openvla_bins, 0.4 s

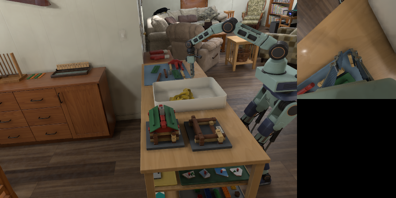R 405 -226 1768, 17 88 45, -34 48 -81, 30. Base. Camera 764, -9 -87 -49

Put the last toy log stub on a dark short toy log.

128 129 132 128 130 130 55 128 128 128
